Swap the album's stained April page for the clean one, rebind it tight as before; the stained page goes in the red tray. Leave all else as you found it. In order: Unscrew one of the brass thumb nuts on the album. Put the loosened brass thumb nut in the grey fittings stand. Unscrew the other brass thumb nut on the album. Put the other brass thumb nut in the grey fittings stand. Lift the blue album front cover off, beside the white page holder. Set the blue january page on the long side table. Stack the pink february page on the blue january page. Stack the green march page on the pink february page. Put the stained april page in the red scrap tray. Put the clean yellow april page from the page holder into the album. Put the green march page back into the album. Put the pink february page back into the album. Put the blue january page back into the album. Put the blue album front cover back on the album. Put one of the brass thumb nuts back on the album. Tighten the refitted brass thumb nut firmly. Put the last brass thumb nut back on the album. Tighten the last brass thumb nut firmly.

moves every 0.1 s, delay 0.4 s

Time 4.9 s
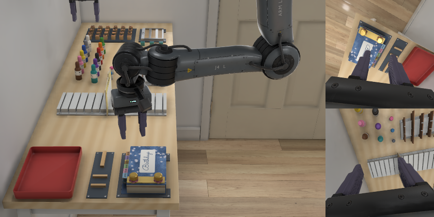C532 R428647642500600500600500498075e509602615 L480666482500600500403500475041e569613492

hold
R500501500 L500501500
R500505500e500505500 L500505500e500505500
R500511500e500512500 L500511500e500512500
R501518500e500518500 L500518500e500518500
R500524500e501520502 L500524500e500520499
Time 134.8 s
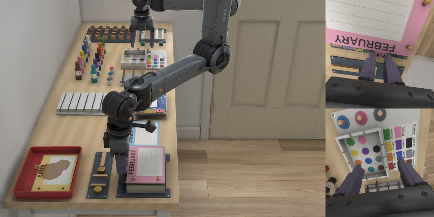C532 R479697692500600496600500498075e565638665 L470707495500600500498500400021e538642553

hold
hold
hold
hold
L500490500
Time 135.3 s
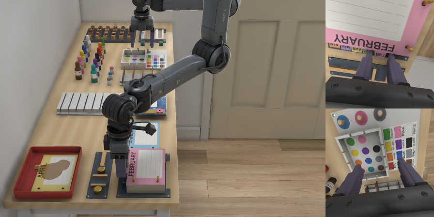C532 R479697692500600496600500498075e565638665 L470709495500600500499500400033e538642553

L500481502
L499485510
L498494522
L497499537
L495499545
L495500548
L495500549
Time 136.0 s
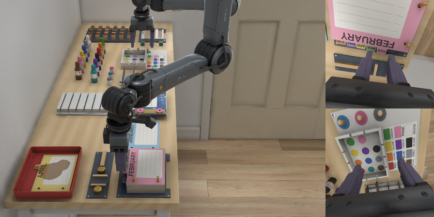C532 R479697692500600496600500498075e565638665 L470703497500600500499500400033e540642554

L496500549
L496501547
L496507538
L496513527
L498519515
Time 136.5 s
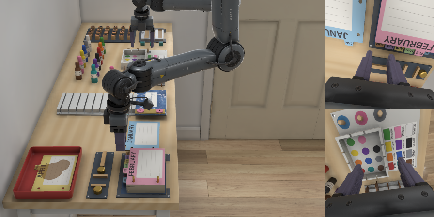C532 R479697692500600496600500498075e565638665 L468703521500600500499500400033e550641557

L499521505
L500513501
L500504500
hold
hold
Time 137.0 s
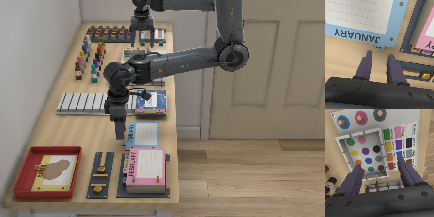C532 R479697692500600496600500498075e565638665 L466708539500600500499500400033e553640557

L500505500
L500510500
L500511500
L500510500
L500506500
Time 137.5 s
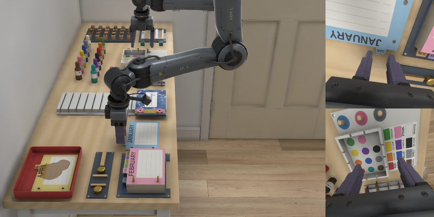C532 R479697692500600496600500498075e565638665 L466712539500600500499500400033e552640558

hold
hold
L500500500500501500467
hold
hold
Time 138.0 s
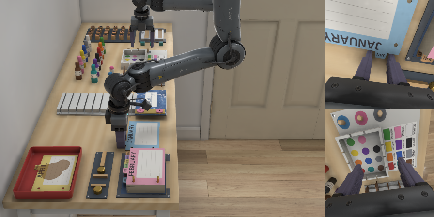C532 R479697692500600496600500498075e565638665 L466717539500600500499500400033e551641560

hold
hold
hold
hold
hold
hold
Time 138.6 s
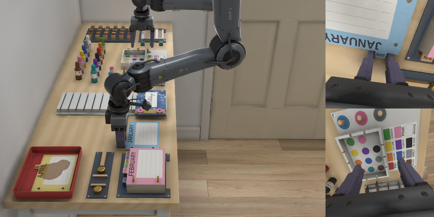C532 R479697692500600496600500498075e565638665 L466717539500600500498500400022e551641560

hold
L500492500
L500482499
L500472497
L501467493
L502475479
L504487464
L504494455
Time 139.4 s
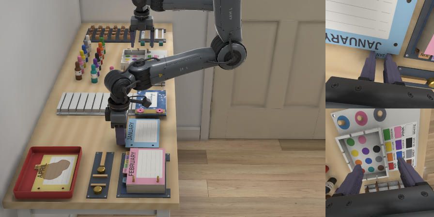C532 R479697692500600496600500498075e565638665 L466713539500600500498500400021e552640559

L505497451
L506499449
L505499448
L504499449
L504499451
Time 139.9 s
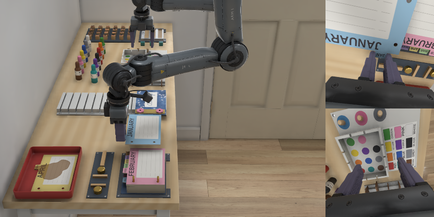C532 R479697692500600496600500498075e565638665 L467702525500600501498501400021e551641557

L503500460
L501501472
L500501486
hold
hold
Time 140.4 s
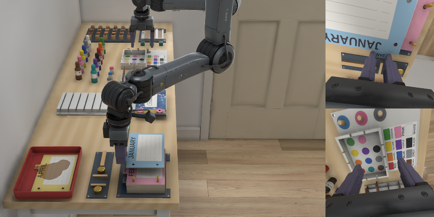C532 R479697692500600496600500498075e565638665 L470701497500600501498501400021e540642554

hold
hold
L500501500
L500503500
L500505500
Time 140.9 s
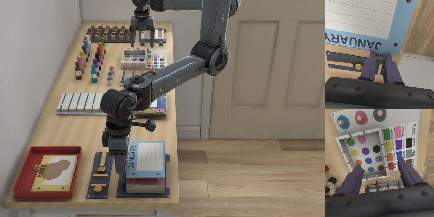C532 R479697692500600496600500498075e565638665 L470701489500600500498500400021e536642550

L500505500
L500504500
hold
L500501500
hold
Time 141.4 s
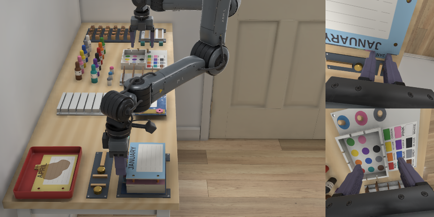C532 R479697692500600496600500498075e565638665 L470703489500600500498500400021e536642551

hold
L500505500
L500509501
L500509501
L500507500500499500512
hold
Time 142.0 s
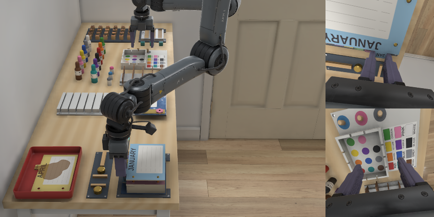C532 R479697692500600496600500498075e565638665 L470704489500600500498500400021e536642551

L500500500500500500500
hold
hold
hold
hold
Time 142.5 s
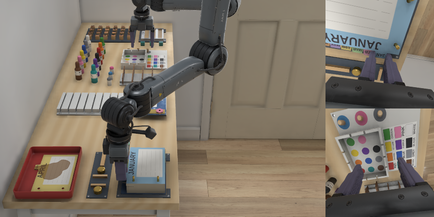C532 R479697692500600496600500498075e565638665 L470708489500600500499500400021e535642551

hold
L500493500500500500506
L500485500500500500524
L500484499
L500486500500500500540
L500486501500500500535
L500487500
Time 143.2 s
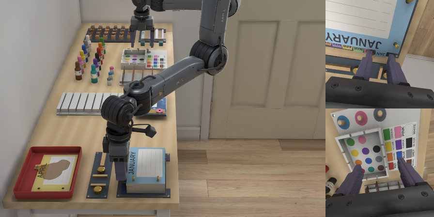C532 R479697692500600496600500498075e565638665 L470706489500600500498500400033e536642551

L500492500
L500498500
hold
hold
B500501500
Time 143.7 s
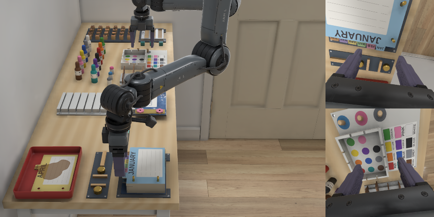C532 R479697692500600496600500498075e565638665 L470698489500600500498500400075e537642550

B499507500
B497517500
B495529500
B493540500
B491549500
B489556500
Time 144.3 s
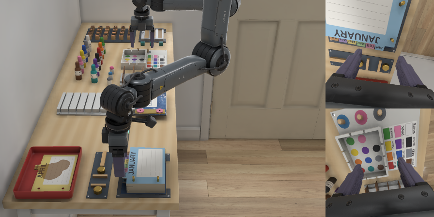C532 R479697691500600497600500498075e565638664 L470698488500600500498500400075e537642549

B489560500
B489561500
B489561500
B490558500
B491553500
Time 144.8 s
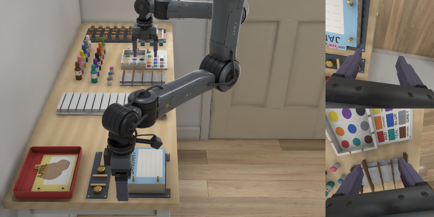C532 R484697665500600496600500498075e569638641 L475698461500600500498500400075e541642526

B492545500
B493536499
B495524499
B498512500
hold
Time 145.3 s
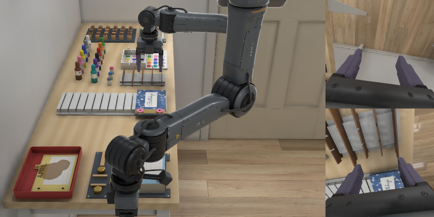C532 R488697632500600496600500498075e574638608 L480698429500600500498500400075e546642493

hold
hold
hold
hold
hold
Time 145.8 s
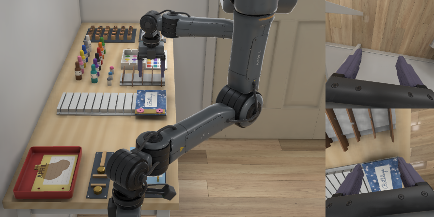C532 R490697623500600496600500498075e576638596 L481698420500600500498500400075e548642481

hold
L499500501
L497500504500499500500
L493501508500497500500
L490502512501496500500
L487502516501495500500
L483502521501493500500
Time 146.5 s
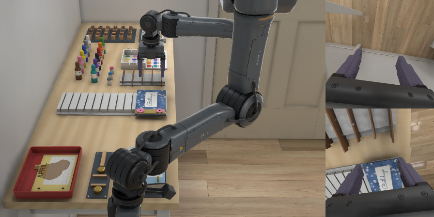C532 R490697624500600496600500498075e576638596 L481698421500600500499500400075e548642481

L481502526501492500500
L479502530501490500500
L479502534501489500500
L478502539501489500500e498500507
L478502543501488500500e498500508
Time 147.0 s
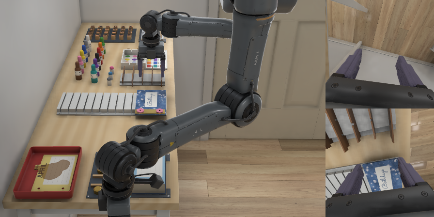C532 R490697623500600496600500498075e576638596 L474699430500600501509501400075e547642482

L479502548501486500500
L480501552501485500500
L482501555501485500500
L486502558501485499500
L489501560501484499500e498500509
